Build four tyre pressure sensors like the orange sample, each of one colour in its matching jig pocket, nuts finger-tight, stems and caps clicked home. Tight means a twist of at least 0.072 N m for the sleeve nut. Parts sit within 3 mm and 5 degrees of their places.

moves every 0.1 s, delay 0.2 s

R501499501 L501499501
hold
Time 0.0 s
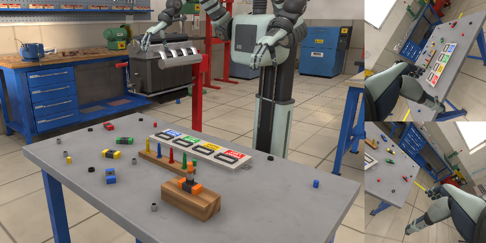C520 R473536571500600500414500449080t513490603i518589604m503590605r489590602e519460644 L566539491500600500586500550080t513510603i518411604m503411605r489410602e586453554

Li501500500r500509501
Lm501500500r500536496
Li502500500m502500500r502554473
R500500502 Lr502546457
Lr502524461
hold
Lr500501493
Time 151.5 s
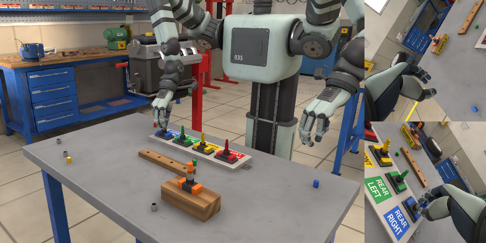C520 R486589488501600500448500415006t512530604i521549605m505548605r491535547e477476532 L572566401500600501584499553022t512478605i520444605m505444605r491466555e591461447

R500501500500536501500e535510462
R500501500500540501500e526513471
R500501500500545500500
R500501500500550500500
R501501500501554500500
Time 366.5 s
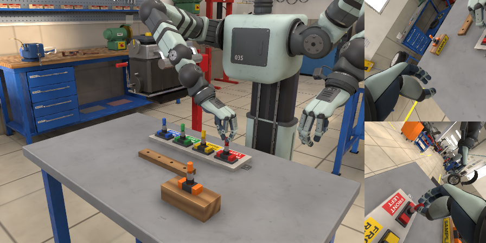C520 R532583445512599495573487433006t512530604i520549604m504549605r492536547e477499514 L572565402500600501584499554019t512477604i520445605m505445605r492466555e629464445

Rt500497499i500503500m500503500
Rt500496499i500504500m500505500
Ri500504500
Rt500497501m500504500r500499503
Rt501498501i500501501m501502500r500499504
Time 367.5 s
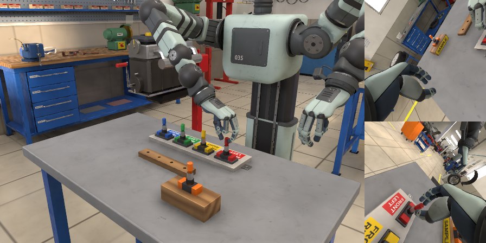C520 R532582446512599495573487433024t512521605i520558606m505558605r492534553e476497515 L572565402500600501584499554019t512477604i520445605m505445605r492466555e629464445

R463489533501517501500
R459492536502518501500t500498500e478490545
R459494536502518501500
R459494535502517501500
R459493535502517501500
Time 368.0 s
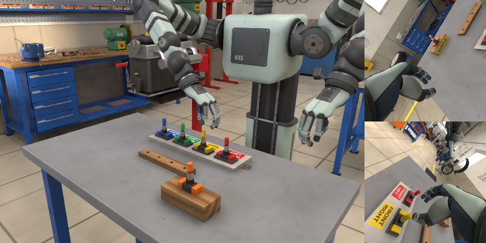C520 R518576458510599494557489418039t513514604i520565605m505566605r492534555e468491531 L572565402500600501584499554019t512477604i520445605m505445605r492466555e629464445

R460493535502517501500
R459494536502518501500
R459494536502518501500e495504551
R459494536502518501500e498506551
R459494536502518501500
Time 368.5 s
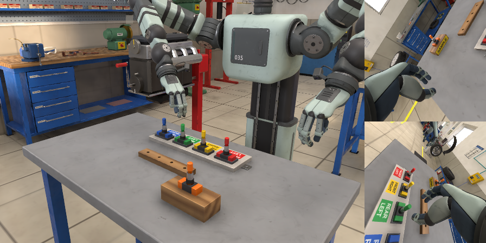C520 R496573475507600495529493404040t513513605i520566605m505566605r492534555e462488556 L572565402500600501584499554019t512477604i520445605m505445605r492466555e629464445

R460494535502517501500
R459494534502517501500
R459493535502518501500
R460493535502518501500
R459493535502518501500
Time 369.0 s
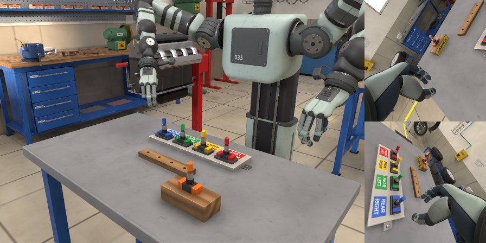C520 R474570493504600496497496400040t513513605i520566605m505566605r492534555e463493583 L572565402500600501584499554019t512477604i520445605m505445605r492466555e629464445

R459494535503517501500e508529531
R460494534503517501500e506537525
R463494532502516502500e506534518
R471495525502513501500e504522512
R481495517501509501500
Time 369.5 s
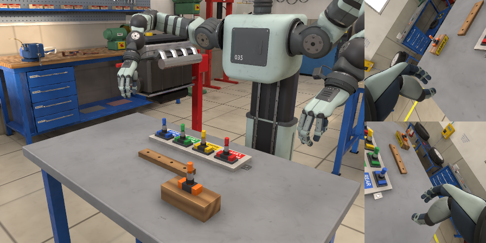C520 R451567512502600499464500407040t513513605i520566605m505566605r492534555e469511603 L572565402500600501584499554019t512477604i520445605m505445605r492466555e629464444

R491498509
hold
R500499500501500501500
R501499500
hold
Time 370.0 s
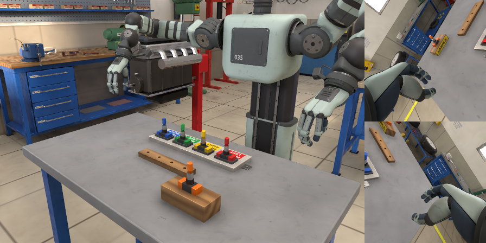C520 R444566518501600500454500411040t513513605i520566605m505566605r492534555e470515605 L572565402500600501584499554019t512477604i520445605m505445605r492466555e629464444

hold
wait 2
R501499500
hold
R501499500
hold
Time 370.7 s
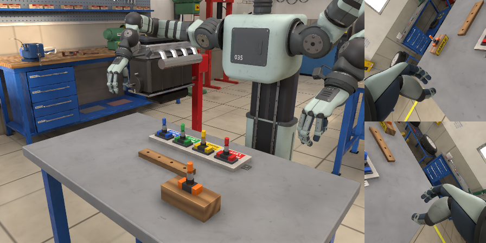C520 R444566518501600500454501411040t513513605i520566605m505566605r492534555e469514605 L572565402500600501584499554019t512477604i520445605m505445605r492466555e629464445

hold
hold
hold
hold
hold
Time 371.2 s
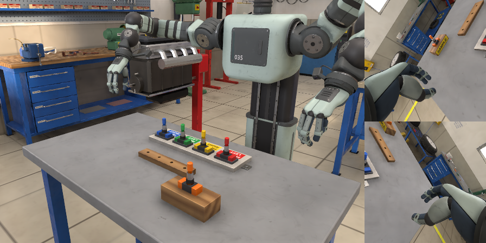C520 R444566518501600500454501411040t513513605i520566605m505566605r492534555e469514605 L572565402500600501584499554019t512477604i520445605m505445605r492466555e629464445

hold
hold
hold
hold
hold
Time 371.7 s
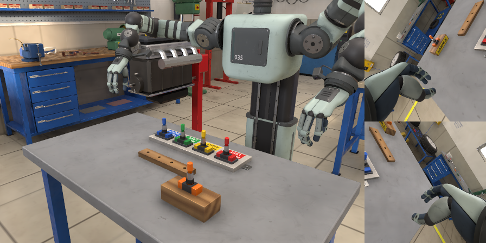C520 R444566518501600500454501411040t513513605i520566605m505566605r492534555e469514605 L572565402500600501584499554019t512477604i520445605m505445605r492466555e629464445

done
